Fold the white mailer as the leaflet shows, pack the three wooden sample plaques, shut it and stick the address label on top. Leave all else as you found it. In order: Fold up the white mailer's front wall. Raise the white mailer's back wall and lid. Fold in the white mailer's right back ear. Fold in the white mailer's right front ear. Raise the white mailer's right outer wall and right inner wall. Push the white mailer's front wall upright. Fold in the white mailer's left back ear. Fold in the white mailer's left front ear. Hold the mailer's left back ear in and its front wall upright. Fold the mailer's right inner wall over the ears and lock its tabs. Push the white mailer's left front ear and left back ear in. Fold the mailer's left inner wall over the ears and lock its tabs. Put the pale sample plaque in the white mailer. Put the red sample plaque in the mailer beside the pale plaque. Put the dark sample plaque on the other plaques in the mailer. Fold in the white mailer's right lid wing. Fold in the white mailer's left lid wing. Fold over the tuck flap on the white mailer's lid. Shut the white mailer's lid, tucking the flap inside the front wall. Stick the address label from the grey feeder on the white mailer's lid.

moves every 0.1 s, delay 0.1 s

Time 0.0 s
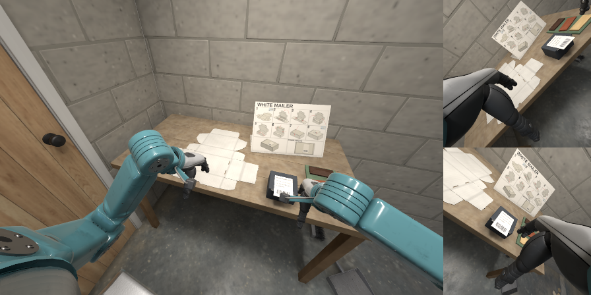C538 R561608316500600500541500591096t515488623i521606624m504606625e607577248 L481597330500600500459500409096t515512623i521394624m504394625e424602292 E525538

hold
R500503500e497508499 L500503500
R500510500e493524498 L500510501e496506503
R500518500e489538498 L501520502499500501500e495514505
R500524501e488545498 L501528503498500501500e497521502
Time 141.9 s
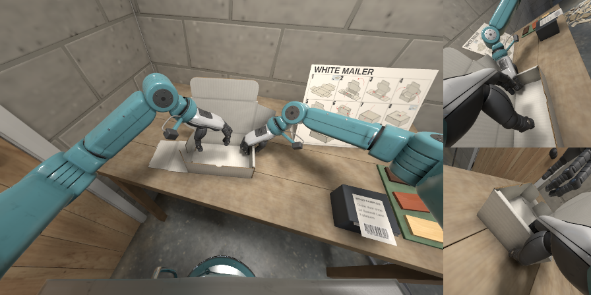C551 R530624344500600508400500498003t515540623i518558625m505557624e600560291 L493595330503600495407501463070t515496624i521410625m504410625e415576287 E500552

L474500506497483497500i500497500
L477502505497483496500t500504500i500497500m500496500
L479503505497483496500t500502500
L480503505497483497500t500503500i500497500m500497500
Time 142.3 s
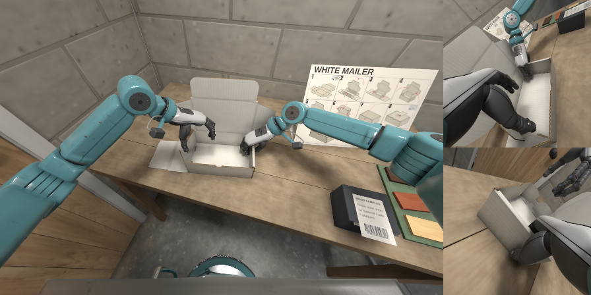C551 R530624344500600508400500498003t515540623i518558625m505557624e600560291 L481595333510599492421503439081t515502624i521405626m504405625e405577280 E500552

L481503504497482497500
L481503504497482496500t500503500i500497500m500497500
Rt504534481m499486493 L481504504498483496500i500498500
L481504504498483497500t500503500i500497500m500497500
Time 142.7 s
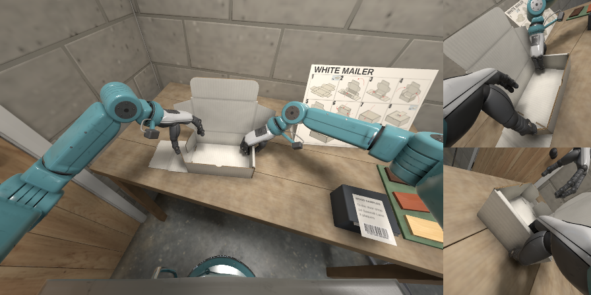C551 R530624344500600508400500498003t515540623i518558625m505557624e600560291 L474596334517598491437504422087t515504624i521402626m504403625e400579276 E500552

L481504504497482497500
Rm502487494 L481503504497482496500t500503500i500497500m500497500
L480503504497482496500
L481503504498483496500t500502500i500498500m500496500
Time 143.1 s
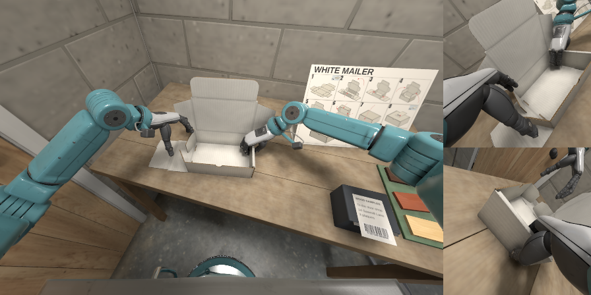C551 R530624343500600508400500498002t514540623i517558625m502557624e600560291 L466598336524597493460503409094t515508624i521398625m504399626e396580270 E500552

L481504504498483496500
L481504504497482496500t500503499i500497499m500497500
L481504504497482497500
L485502503498486498500
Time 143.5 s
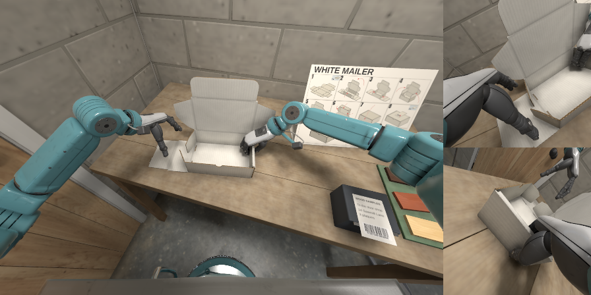C551 R530624344500600508400500498003t514540623i517558625m502557625e600560291 L457599338533594497488501401096t515511624i521396625m504395626e393582264 E500552

L492502501
hold
L500500500500500500500
hold
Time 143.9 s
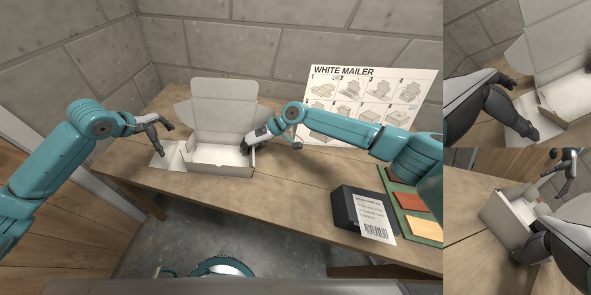C551 R530624344500600508400500498003t514540623i517558625m502557625e600560291 L454599338534594499497500400096t515512623i521394624m504395626e392582263 E500552

hold
Rt504534481m503487493 Li499500500m500506500
Li497500500m500530495
Li495500500m501553475
Li495500500m502550459
Lm502528457
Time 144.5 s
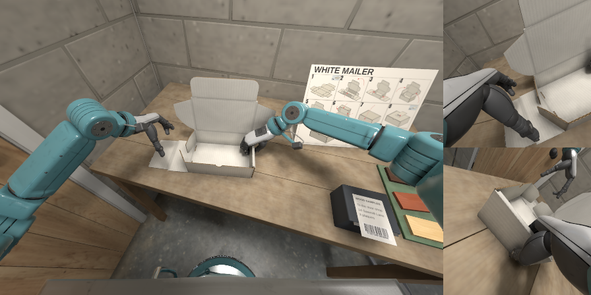C551 R530624344500600508400500498003t514540623i518558625m504557625e600560291 L454599338534594499497500400080t515512623i517395624m505439610e392582263 E500552

Lm501509474
hold
Lm500501497
hold
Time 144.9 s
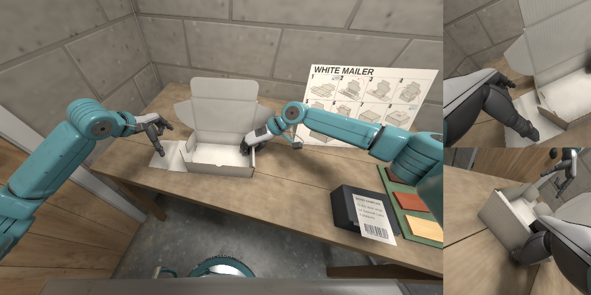C551 R530624344500600508400500498003t514540623i518558625m504557625e600560291 L454599338534594499497500400071t515512623i515396624m506456576e392582263 E500552

Lm500500499
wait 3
L502504503500501500500t501498501i500501500
L503508506500502500500t501495501i500502500
L504510507500502500500t500491502i500505501m500500499
L504510506500502500500t500498501i500499500m501500500
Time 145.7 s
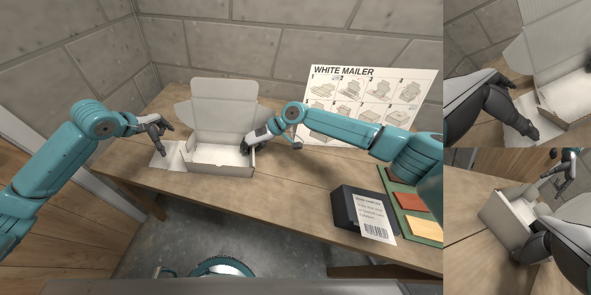C551 R530624344500600508400500498003t514540623i518558625m504557624e600560291 L455601340534594498495500400065t515509624i515402626m506456574e393583264 E500552

L504510506500502500500t500497501i500499500m501500500
L504510507500502500500t500490502i500506501m500500498
L504511506500502500500t500500499i500498499m499500500
L504513505500502500500t500500499i500499499
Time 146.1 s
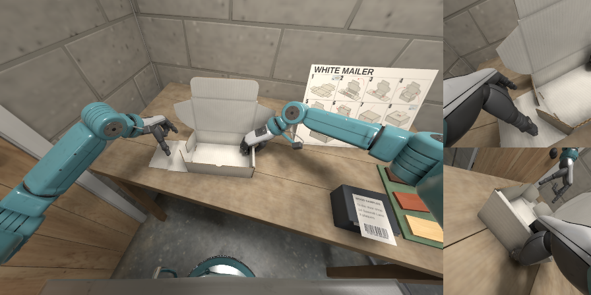C551 R530624344500600508400500498003t514540623i518558625m504557624e600560291 L457606342534594497492500400054t515501626i516406627m507456573e396584265 E500552

Rt503534481m501486492 L504516502t500501498i500499498m500500501
L504519501t500497499i500503499
L505520500t500496500i500504500
L507519500t500495499i500506498
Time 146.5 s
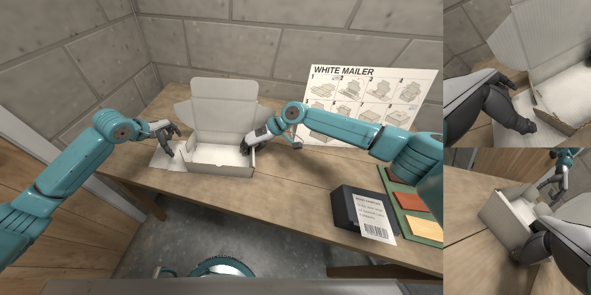C551 R530624344500600508400500498003t514540623i518558625m503557624e600560291 L458612343534594496491499400055t516501624i516406625m506456574e397586264 E500552

L514515498t500491500i500507501
L523511497t500482500i500516500m500500497
L531506497t500500498i500501497m500500501
L536504497t500501499i500499499m500500501
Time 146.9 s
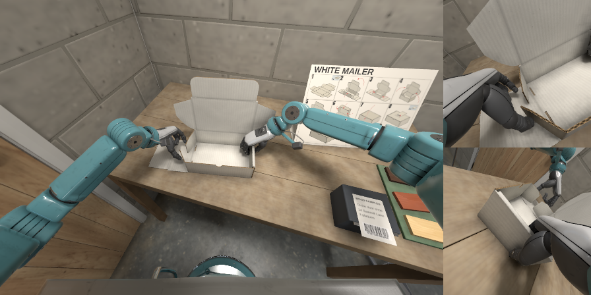C551 R530624344500600508400500498003t514540623i517558625m503557624e600560291 L464618343534594496491499400039t515491624i516415626m506456573e401590264 E500552

L536503497t500497500i500503500m500500499
L534502496t501491500i501509500m500500496e520505509
L525501497t501495501i500505500m500500498
L515501498t501507501i500492501m500500501
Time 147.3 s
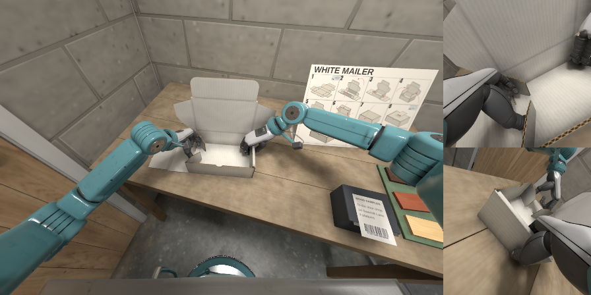C551 R531624344500600508400500498003t514540623i517558625m503557624e600560291 L478620341534594496491500400032t514486623i515421624m506456572e410593268 E500552

L509501499t500515501i499484502m500500503
L506501500t501514500
L505501500t501515499i500487499
L504500500i501492499
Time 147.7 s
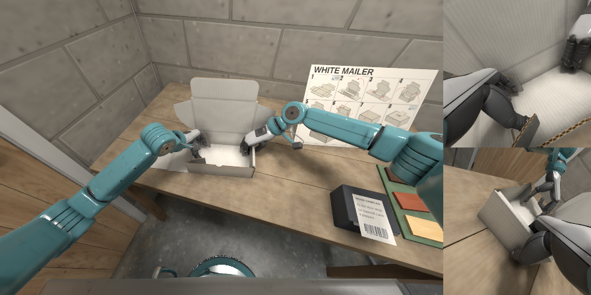C551 R531624344500600508400500498003t514540623i517558625m503557624e600560291 L483620341534594497491500400047t514495625i515410626m506456574e413594269 E500552

L504500499t501512499i501489499
L504501500t501509499i501492499
Li501494499
L501500500i501498499
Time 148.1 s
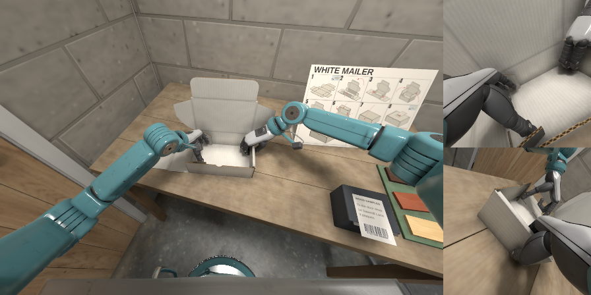C551 R530624344500600508400500498003t514540623i517558625m503557624e600560291 L485620341534594497491500400067t515509624i515398625m506456574e415594269 E500552

Lt501494502i500506502
Lt501485503i500514503m500500498
Lt501478503i500520503m500500497
Lt500482502i500517502m500500497
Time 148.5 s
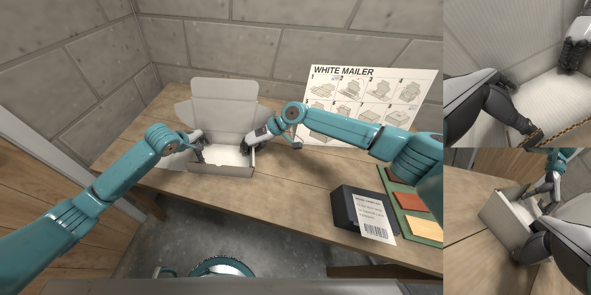C551 R530624344500600508400500498003t514540623i517558625m503557624e600560291 L485620341534594497491500400053t516500626i516407627m506456573e415594269 E500552

Lt500490500i500509500m500500497
Lt500500499i500499500m500500497
Li500497499m500500497
Lt500505500i500495500m500500497
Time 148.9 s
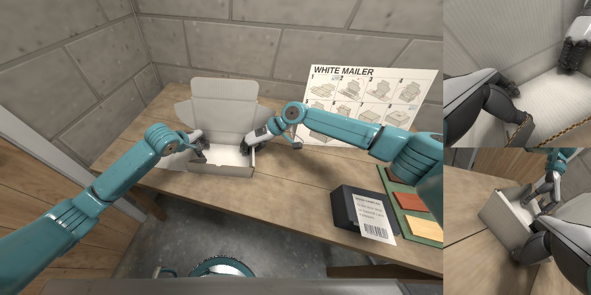C551 R530624344500600508400500498003t514540623i517558625m503557624e600560291 L485620341534594497491500400034t515487626i516420628m506456569e415594269 E500552

Lt500507500i500493499m500500497
Lt500507499i500493499m500500497
Lt500505499m500500497
Lt500506499i500495499m500499499
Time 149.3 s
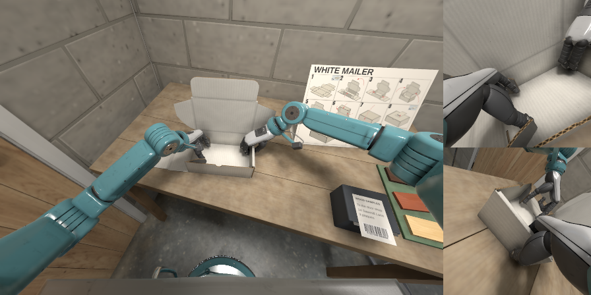C551 R530624344500600508400500498003t514540623i517558625m503557624e600560291 L485620341534594497491500400044t515494626i516412627m506456565e415594269 E500552

Lt500506500i500495500m500499501
Lm500500502
Lt500504500i500496500m500501503
Li500497499m500501503
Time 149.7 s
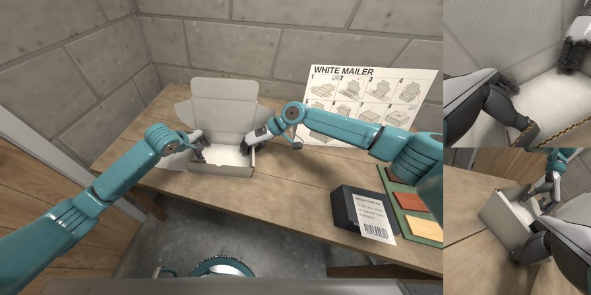C551 R530624344500600508400500498003t514540623i517558625m503557624e600560291 L485620341534594497491500400053t515499626i515407627m506456566e415594269 E500552

Lt500501499i500499499
Lt500498500i500502500
Lt500497500m500499499
L498500500t500491500i500509500
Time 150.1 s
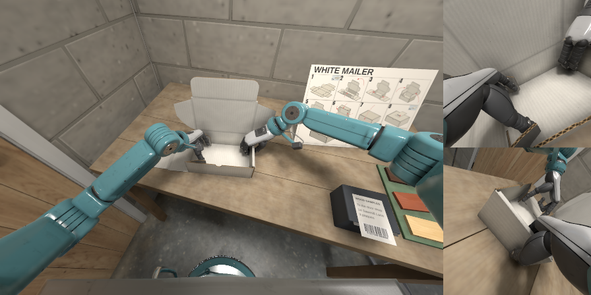C551 R530624344500600508400500498003t514540623i517558625m503557624e600560291 L485620341534594497491500400053t515500625i515407626m506456568e415594269 E500552

L496499500t500486500i500514500m500499498
L494499501t501476498i501524498m500500498
L493498501t502475496i502523496m500500498
L493498501t501488498i501510498m500500497
